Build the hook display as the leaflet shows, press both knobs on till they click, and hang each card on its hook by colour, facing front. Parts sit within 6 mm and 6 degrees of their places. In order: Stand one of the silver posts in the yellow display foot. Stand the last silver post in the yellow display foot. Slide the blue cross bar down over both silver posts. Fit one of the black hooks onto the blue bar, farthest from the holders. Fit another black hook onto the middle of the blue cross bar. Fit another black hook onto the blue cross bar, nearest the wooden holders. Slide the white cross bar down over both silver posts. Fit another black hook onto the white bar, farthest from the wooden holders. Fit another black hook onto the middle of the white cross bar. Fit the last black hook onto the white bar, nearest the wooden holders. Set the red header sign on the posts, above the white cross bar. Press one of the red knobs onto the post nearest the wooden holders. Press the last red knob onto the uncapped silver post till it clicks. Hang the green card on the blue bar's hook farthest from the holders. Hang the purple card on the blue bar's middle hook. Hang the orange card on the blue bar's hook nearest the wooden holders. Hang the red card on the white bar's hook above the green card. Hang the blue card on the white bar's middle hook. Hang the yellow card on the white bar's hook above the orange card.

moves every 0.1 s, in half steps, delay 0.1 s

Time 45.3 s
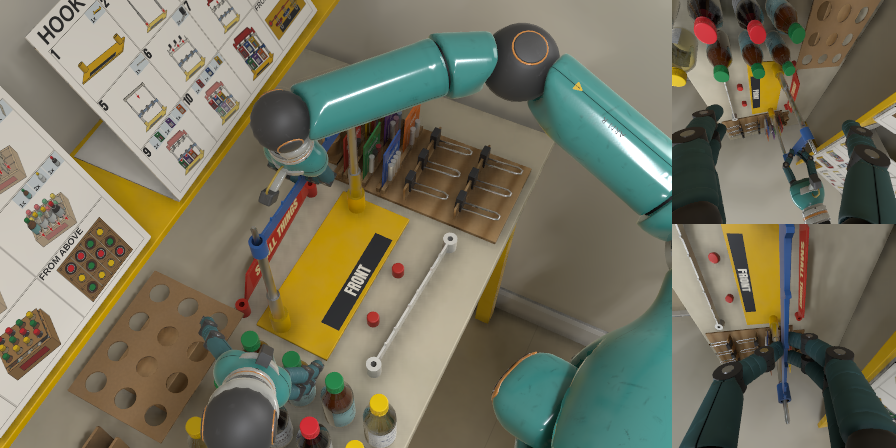C558 R475727416503594535411487543000t500493645i512508647m488508646e545672416 L463722345494576565412465533126t500575645i512426647m488426647e471688233

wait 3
R500506500499500502500
R500512500t500519490i500482491m500484493
R500516500
R500514500500502500500
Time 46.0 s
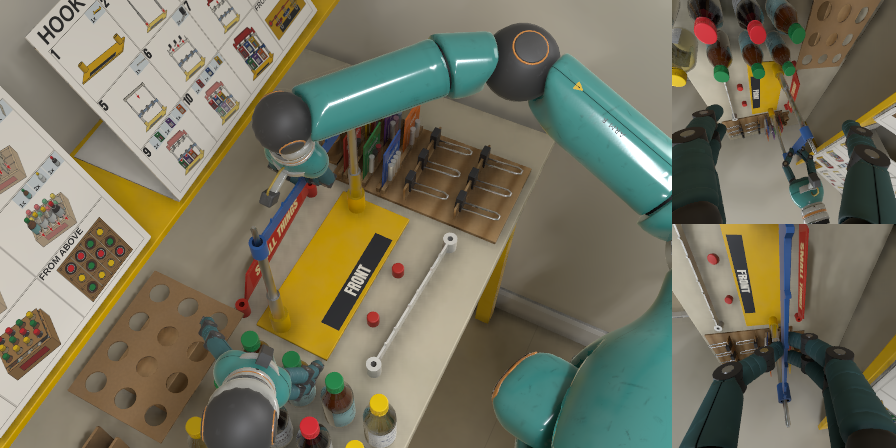C558 R475728416502594535411486543000t500493645i512508647m488508646e545673416 L463722345494576565412465533126t500575645i512426647m488426647e471688233

R500512500
R500512500
hold
hold
